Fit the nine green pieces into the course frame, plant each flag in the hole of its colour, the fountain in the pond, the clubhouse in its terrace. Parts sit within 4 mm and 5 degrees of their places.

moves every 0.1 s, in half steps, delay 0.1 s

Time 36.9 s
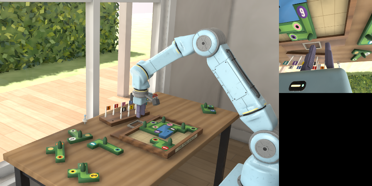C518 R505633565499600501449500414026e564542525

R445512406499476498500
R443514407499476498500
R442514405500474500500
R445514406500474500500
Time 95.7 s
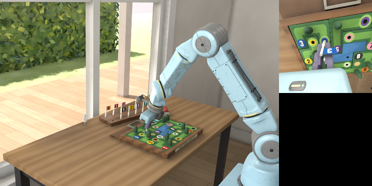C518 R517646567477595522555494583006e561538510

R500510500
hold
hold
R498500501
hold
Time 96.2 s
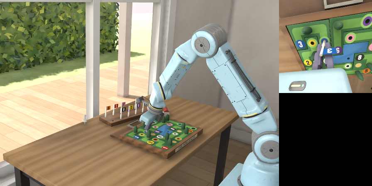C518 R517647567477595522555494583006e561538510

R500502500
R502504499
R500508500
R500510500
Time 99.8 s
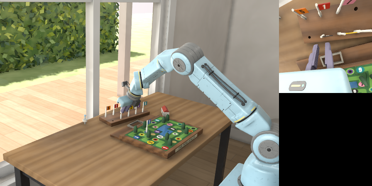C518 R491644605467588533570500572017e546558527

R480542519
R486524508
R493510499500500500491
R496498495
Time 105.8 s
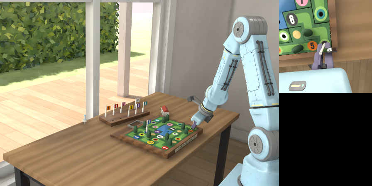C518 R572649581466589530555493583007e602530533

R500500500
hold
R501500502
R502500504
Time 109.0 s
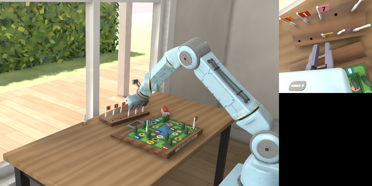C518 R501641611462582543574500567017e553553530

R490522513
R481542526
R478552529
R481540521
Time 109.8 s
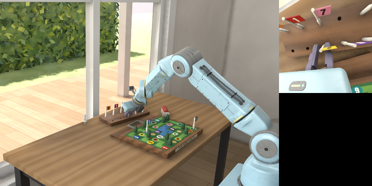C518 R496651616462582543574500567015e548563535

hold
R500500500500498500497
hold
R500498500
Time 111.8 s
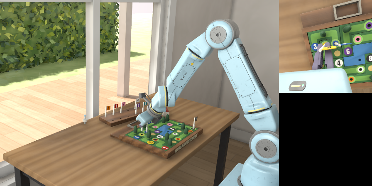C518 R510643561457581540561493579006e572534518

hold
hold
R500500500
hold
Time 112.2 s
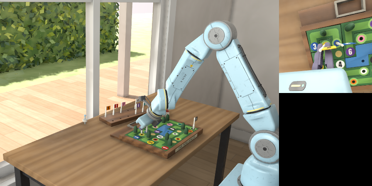C518 R510644561457581540561494579006e572535520

R500502500
R500506500
R502508499
R502506499
R500506500
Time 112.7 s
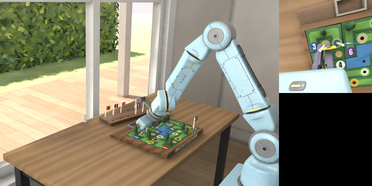C518 R511645560457581540561494579006e572535521

R498510501
R500510500
hold
hold
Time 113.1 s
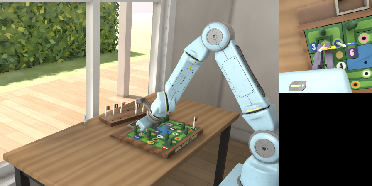C518 R510647560457581540561494579006e571536522

hold
R500504500500498500500
R500508500
R500512500
R500510500500500500511
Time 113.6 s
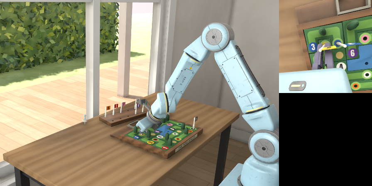C518 R510648560457581539560494580006e571537524

R500506500
R500502500
hold
hold
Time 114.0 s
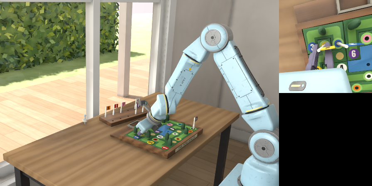C518 R510649561457581539560494580017e571537525

R501500502
R502500504
R503500503
R504498500
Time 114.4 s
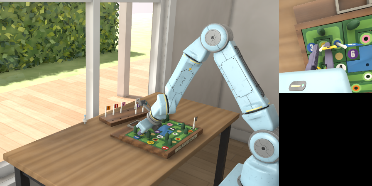C518 R511649561457581539560494580017e571538525

R514482492
R524462481
R536432473
R539416479500502500500
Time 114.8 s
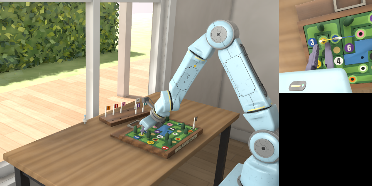C518 R515643558457581539560494580017e575534522

R514430513498504501500
R481458552498504501500
R460480578498506501500
R446496588499506503500
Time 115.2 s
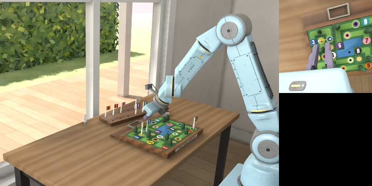C518 R516630564457581539562495578017e580527508

R436512599499506503500e427548538
R435522602498506501500
R434524600499504503500
R433526598499504503500
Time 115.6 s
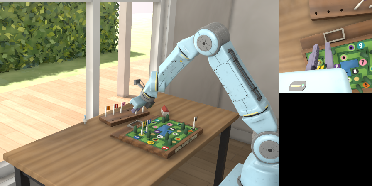C518 R502633585458582540566497575017e563537513

R435526602499506503500
R432526599499504503500
R441524591499504503500
R455518572499504503500
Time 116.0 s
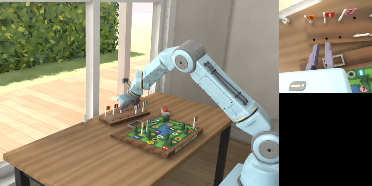C518 R488638606458582540568499573017e548555523

R470512548
R489506524501502502500
R499502507
hold
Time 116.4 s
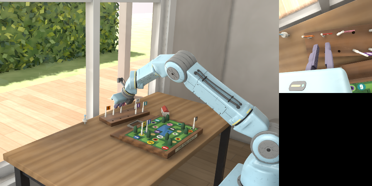C518 R482640615458581541569499572017e542566530

hold
hold
R488522512
R477544523
R474552526
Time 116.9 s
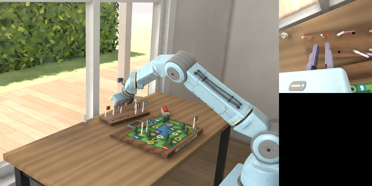C518 R481642616458581541570500572017e542568531

R478540520
R484524509500500500500
R491510499500500500491
R496498495
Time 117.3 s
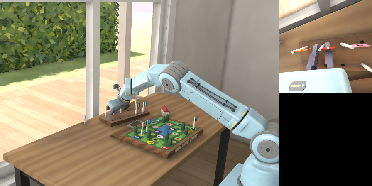C518 R477651620459581541570499572017e538578535

hold
hold
R500500500500500500497
hold
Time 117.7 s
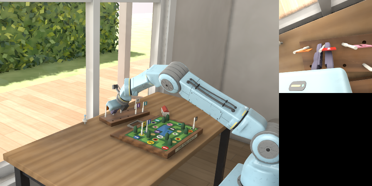C518 R476651620458581541570500572007e538578535

R500498500
R500482500
R500460500
R500432500
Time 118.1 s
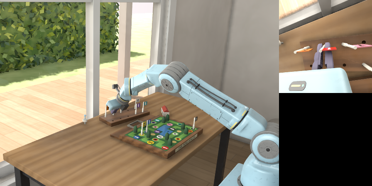C518 R476649620458581541570499572006e538578534

R504414494
R523420468500498500500
R544440440499494498500
R556468422501494497500
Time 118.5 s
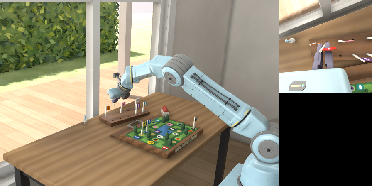C518 R478633617458581541569499572006e541568529

R561490409501494497500e553406447
R566500404501492497500e563414453
R570500405501492497500e566422456
R568500401501494497500e570430459
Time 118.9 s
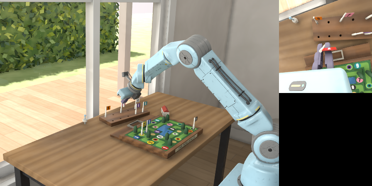C518 R491629598457581539565498576006e552548518

R568500401501494497500
R569502403501492497500
R569502403501492497500
R565506409501494497500
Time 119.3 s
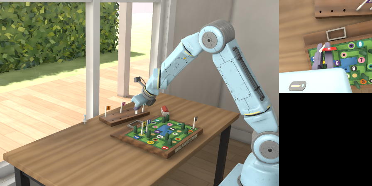C518 R506628576456581538561496579006e569533510

R562510412501494497500
R552518430501494497500
R537530449
R525536463499498498500
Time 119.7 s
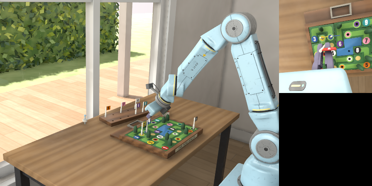C518 R519630558455581537557494582006e585526510

R523536466
R520538472500498500500
R513550484
R504546494
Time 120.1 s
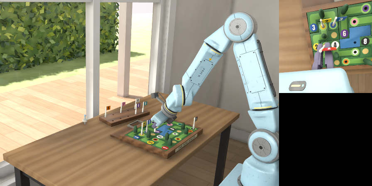C518 R524638550455581537555493583006e588527518

R501524497
hold
hold
hold
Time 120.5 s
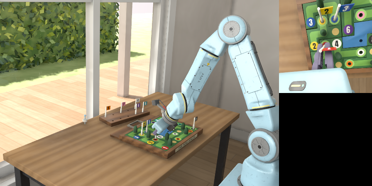C518 R525644550455581536555494583006e585530524

R497504499500498500500e492500497
R497506499e490502498
R500508500499500498500e493504503
R500508500
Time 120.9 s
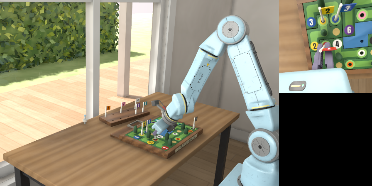C518 R524645549454581536555494584006e584531523

R500510500
R500510500
hold
hold
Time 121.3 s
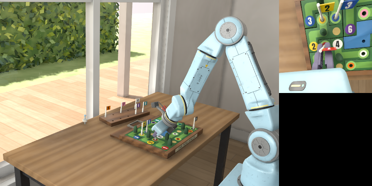C518 R524647550455582536555493583006e583532525

hold
R500504500
R500510500
R500512500
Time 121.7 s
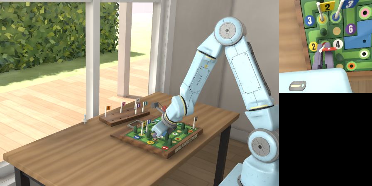C518 R524647549455582536555494583006e583532526

R500510500500500500511
hold
R500502500
hold
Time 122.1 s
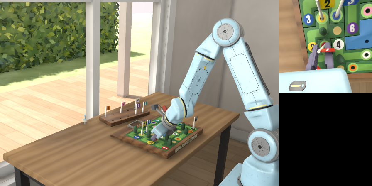C518 R524649549455582536555494583017e581533528

hold
R501500502
R502500504
R502500504
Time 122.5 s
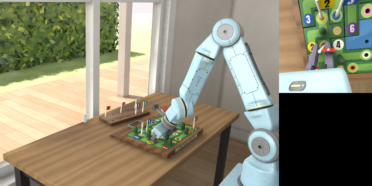C518 R524649550455582536555494583017e581533528

R505498502
R517486493
R530470483
R545446478500502500500
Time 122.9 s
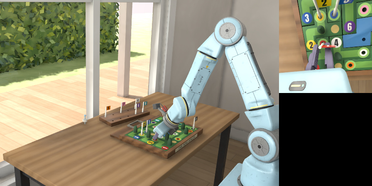C518 R527647549455582536555494584017e583532527

R552432489497504499500
R532444523496506495500
R506466559495508493500
R488480573494508496500
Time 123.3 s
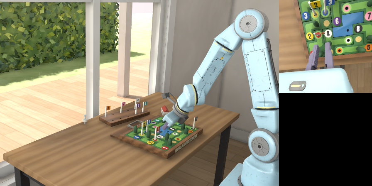C518 R535635551458583536557494582017e595524513

R486488563495508498500
R482496555497506497500
R481500552498504496500
R482500554497506497500
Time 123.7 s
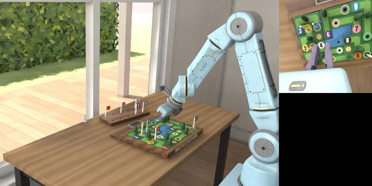C518 R532633564462586535561495579017e589525512

R474502572494508496500
R463502596494510496500
R460504609494510496500
R460502611493510494500
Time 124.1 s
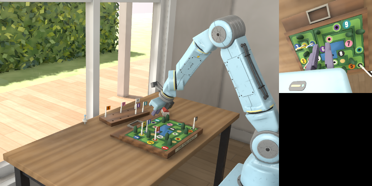C518 R525633582466588533566497575017e576530514

R460502611493512494500
R460502609494512496500
R460508609495510498500
R458518601495508498500
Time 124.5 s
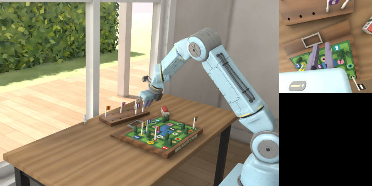C518 R517634606473591531572498570017e560544523

R465528576495506498500
R476534550497504499500
R488524523
R496508506
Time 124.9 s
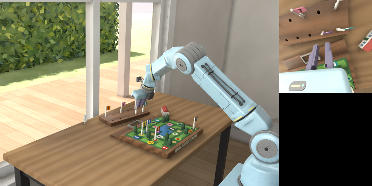C518 R510640620476593528575499566017e551559535

hold
R500500500
R498504501
R492520508
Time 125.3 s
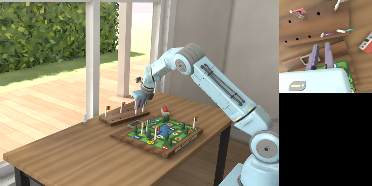C518 R510641620475592529575499567017e551560536

R487538516
R485548520
R485544520
R486526508
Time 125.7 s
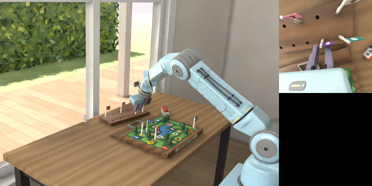C518 R507649624475593529575499567017e549566540

R490508498
hold
R499500498
R500500500500500500491
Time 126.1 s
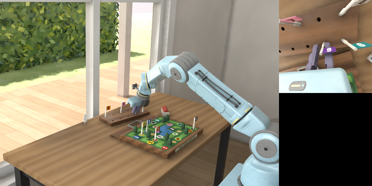C518 R506651624475592529575499567017e547569541

hold
R500500500
hold
R500500500500500500497
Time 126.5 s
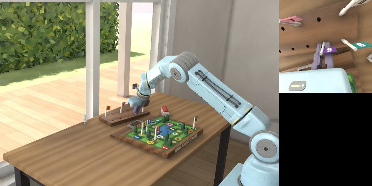C518 R506651624475592529575499567007e547569541

hold
R500498500
R500486500
R499470498
